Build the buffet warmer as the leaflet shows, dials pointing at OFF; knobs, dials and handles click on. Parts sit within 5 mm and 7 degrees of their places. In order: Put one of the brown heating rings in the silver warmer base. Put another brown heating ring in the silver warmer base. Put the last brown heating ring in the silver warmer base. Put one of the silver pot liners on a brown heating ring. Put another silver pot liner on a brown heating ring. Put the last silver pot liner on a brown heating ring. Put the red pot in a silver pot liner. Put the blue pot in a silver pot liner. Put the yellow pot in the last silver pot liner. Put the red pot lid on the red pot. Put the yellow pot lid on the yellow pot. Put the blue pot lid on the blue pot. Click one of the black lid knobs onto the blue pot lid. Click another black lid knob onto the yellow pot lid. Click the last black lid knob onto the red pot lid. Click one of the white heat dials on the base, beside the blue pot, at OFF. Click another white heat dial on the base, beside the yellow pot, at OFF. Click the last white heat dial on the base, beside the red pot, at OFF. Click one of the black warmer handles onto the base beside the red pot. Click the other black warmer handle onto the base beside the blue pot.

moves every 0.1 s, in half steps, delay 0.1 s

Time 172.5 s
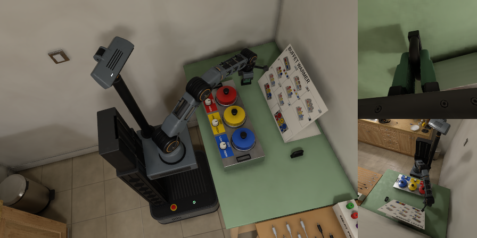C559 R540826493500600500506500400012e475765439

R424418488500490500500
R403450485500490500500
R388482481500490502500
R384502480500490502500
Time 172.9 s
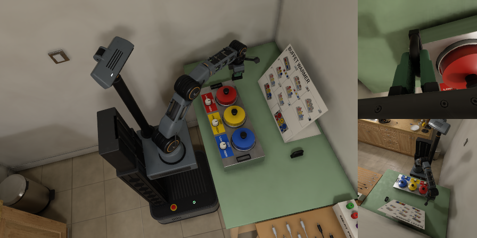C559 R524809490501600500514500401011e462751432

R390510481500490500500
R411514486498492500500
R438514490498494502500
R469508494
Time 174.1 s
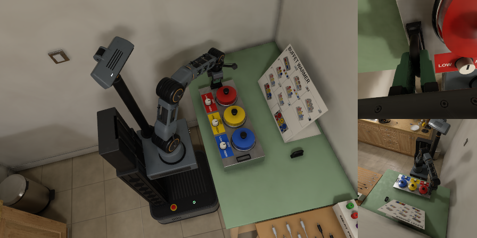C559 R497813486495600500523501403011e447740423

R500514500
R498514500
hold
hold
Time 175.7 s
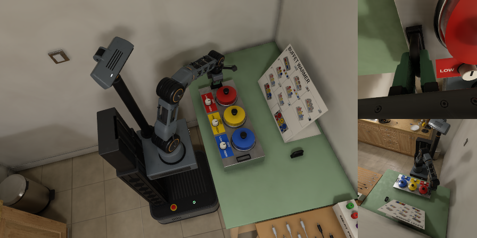C559 R497816486497600501523502403011e447741423

hold
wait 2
R502498500499500504515
hold
hold
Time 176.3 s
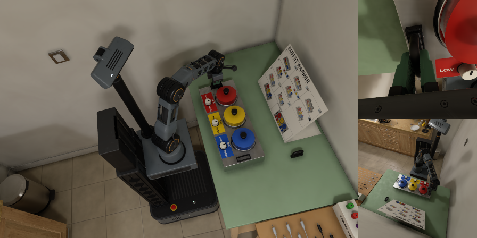C559 R497816486496600501523501403011e447740423

hold
hold
hold
hold
hold
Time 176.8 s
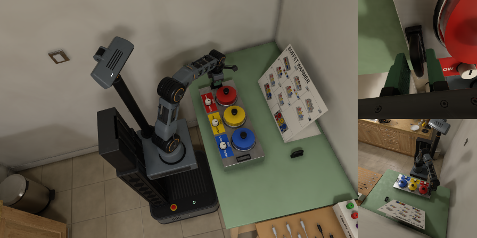C559 R497816486495600500523501403026e448741424

R500488500
R500476500500500500512
R500462500
R505456493
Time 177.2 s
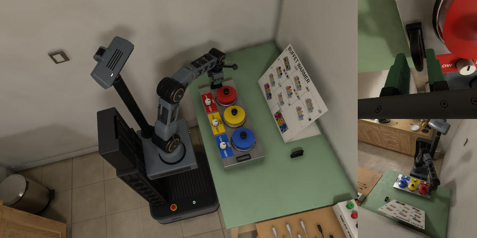C559 R497812485495600500523501403026e448740423

R533460461502500498500
R565468427501500496500
R582476406501500494500
R586482403501500494500
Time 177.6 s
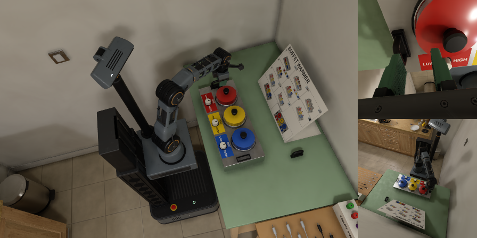C559 R507804475497600501523502403038e447739419

R586488403499500494500
R587490401499500494500
R587494401501500494500
R587498401501500494500
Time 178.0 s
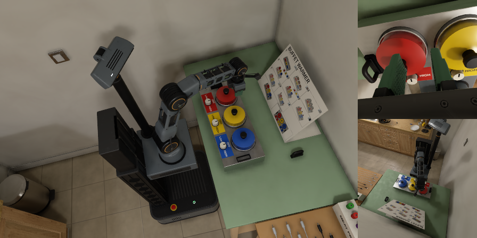C559 R526801453501600502523501403038e451739413

R587500401499500494500
R589502401499500494500
R587502401501500494500
R587502399501500494500
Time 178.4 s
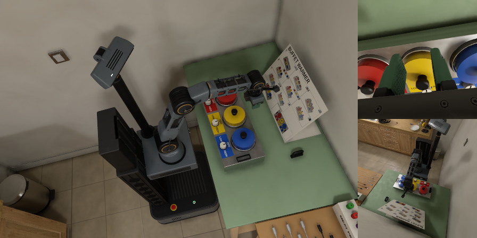C559 R545801432505600502523501403038e460742409

R587502399501500492500
R589506401
R588518403499500494500
R588534403499500492500
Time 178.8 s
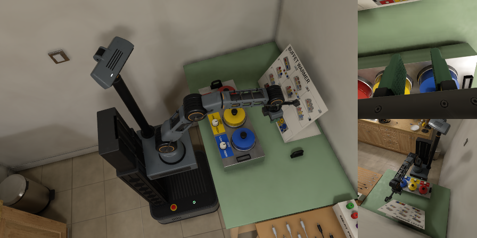C559 R563801410509600503523501403038e473748403

R582550408501500492500
R575564415501500494500
R572576421501500494500
R567578428501500494500
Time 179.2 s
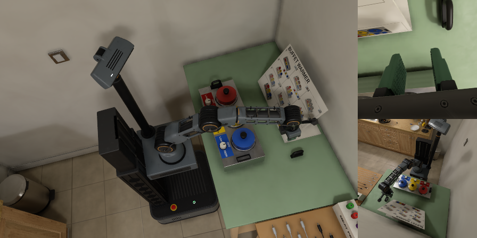C559 R580813391513599504523501403038e488762396

R553568442499500494500
R539550458
R522526481499500496500
R507510495
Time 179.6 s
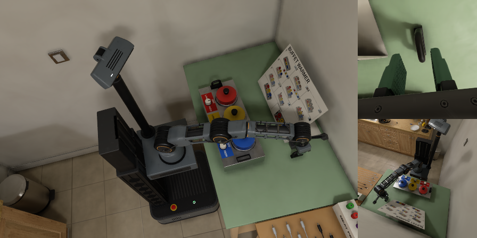C559 R590825379516599504523500403038e498781389

hold
hold
hold
hold
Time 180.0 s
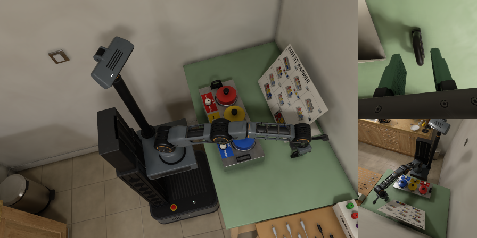C559 R591825379517599504523500403038e499782389

R500516500
R498532500
R498538500
R500534500502500500484
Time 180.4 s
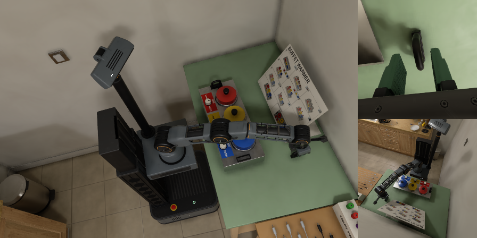C559 R591830379517599504523500403038e498781389

R500534500
R500532500
R500518500
R500508500
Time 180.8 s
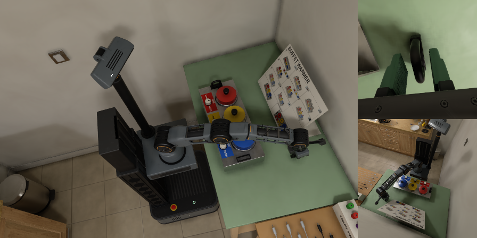C559 R591837379517598505523501403030e499782389

hold
R500500500498500500478
hold
hold
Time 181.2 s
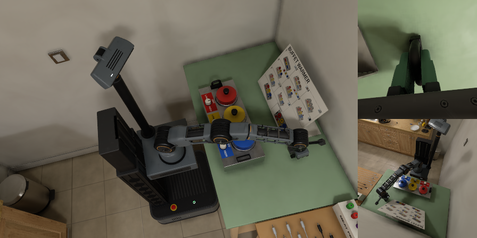C559 R591837379517599504523500403012e499782389

hold
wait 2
R496474499
R488450498
R461440495
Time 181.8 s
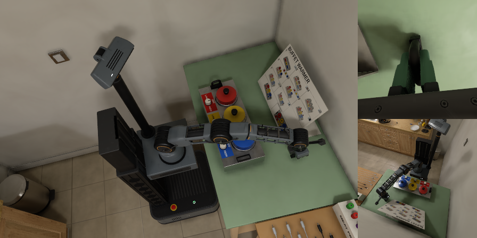C559 R590836379517599504523500403011e498781389

R432444493
R412440492
R402436491
R396436490
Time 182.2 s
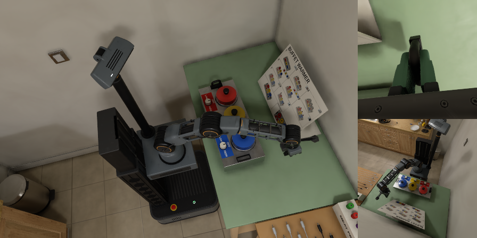C559 R578823378517598504523500403011e486762389

R391440489502500502500
R387454489
R383472488
R381490488
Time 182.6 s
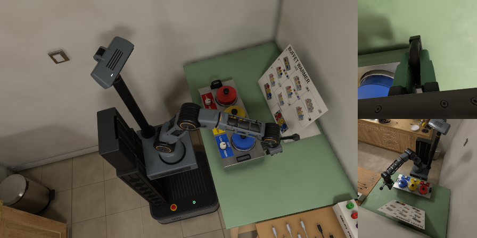C559 R554811375518598505523500403011e465744391

R381504488
R398512490
R422514492
R455510494
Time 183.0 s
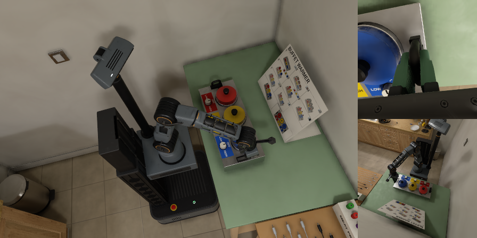C559 R529811373517598505523500403011e444736394

R484504498
hold
hold
hold
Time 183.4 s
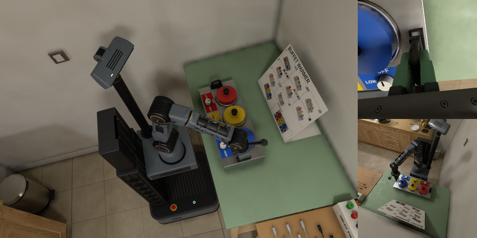C559 R523812372517598505523501403011e439735395

R500508498500502500500
R500520498
R500524500
R500520500
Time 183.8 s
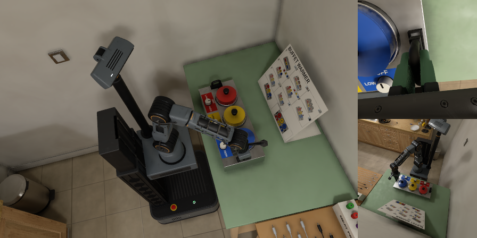C559 R524814372517599504522501403011e440735395

R500516500
R500514500
R500510500
hold
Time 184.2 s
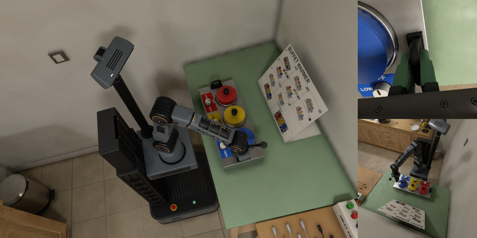C559 R524818372517599504522501403011e442735394

hold
R500510500
R500520500
R500530500
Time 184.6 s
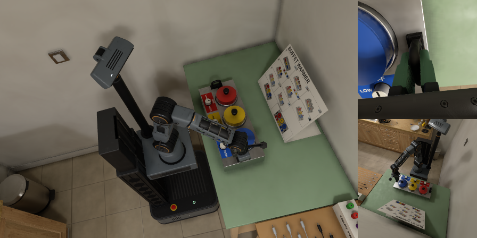C559 R524819372517598504522500403011e442735394

R500536500
R498538500
hold
hold
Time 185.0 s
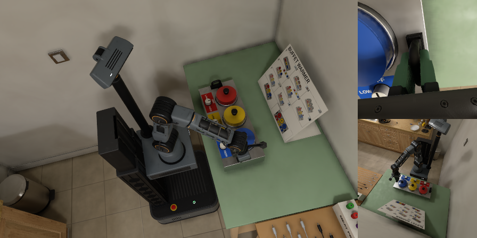C559 R524819372518598504522500403011e442735394

R498528500
R498518500
R498508500
R498500500
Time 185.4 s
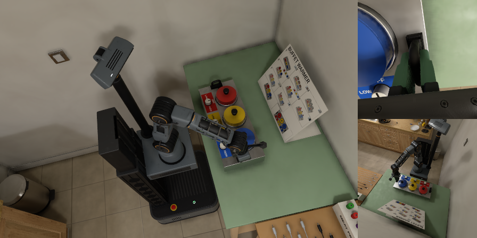C559 R524819372518598504522500403011e441735394

hold
R498498500
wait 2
R498500498
R498502498501500504514
hold
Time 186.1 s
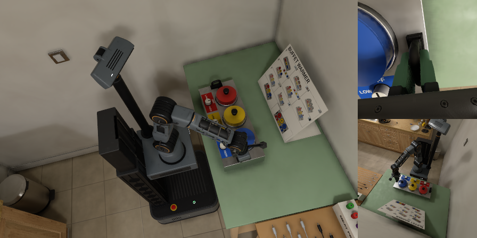C559 R524819372518598504522500403011e441735394

hold
R500500500
hold
hold
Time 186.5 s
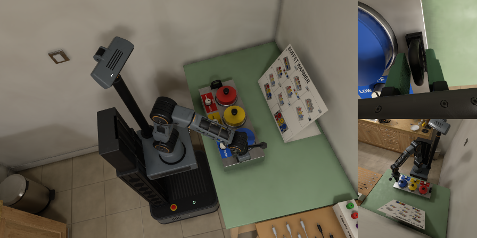C559 R523819372517598504522501403025e442735394

R500486500
R500468500500500500540
R500450500500500500540
R500438498500500500540
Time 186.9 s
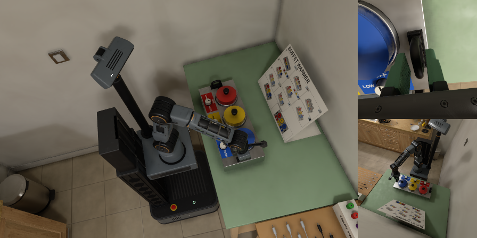C559 R523814372516599505522501403025e441735395

R494428487500500500540
R488424471500500500540
R480436458500500500540
R477454449500500500540
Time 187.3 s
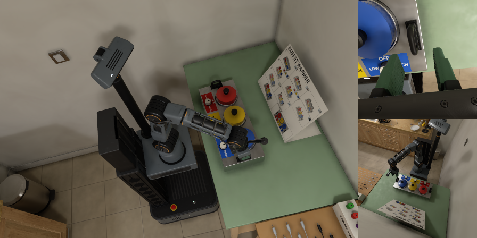C559 R521799368517598504522501403049e436734396

R477476449500500500540
R480492458500500500532
R489500477
R495500493
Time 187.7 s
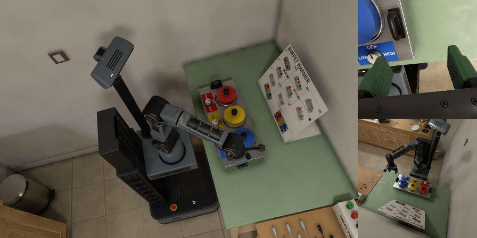C559 R517794358517598505522501403085e434734395

hold
hold
hold
hold
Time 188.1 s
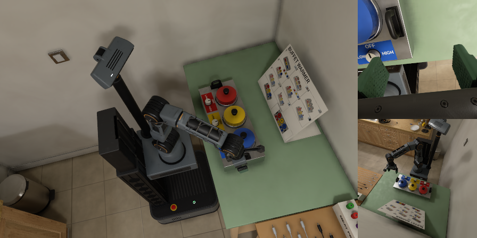C559 R516794358517598504522501403094e434734395

hold
hold
hold
hold
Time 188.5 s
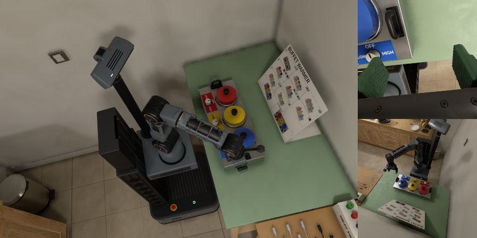C559 R516794358517598504522501403094e434734395

done
